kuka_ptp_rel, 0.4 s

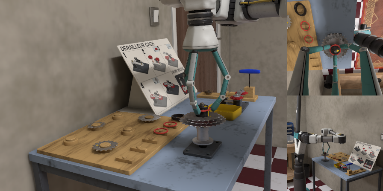R joints 95 41 -81 128 -85 97 120, 351 -80 116, 0 0 -100, -84 54 0, 39, tips 0 -26 199, 23 13 199, -22 13 199. Torso joints 292. Camera 110 588 322, 51 -83 -23, -86 -51 -7

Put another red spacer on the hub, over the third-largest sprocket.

PTP_REL {A1 -0.73, A2 0.15, A3 -0.49, A4 0.23, A5 -1.01, A6 -0.43, A7 -0.03}
GRIP(24.6)
SET_middle({middle_x 0.1, middle_y 1.0, middle_z -0.6})
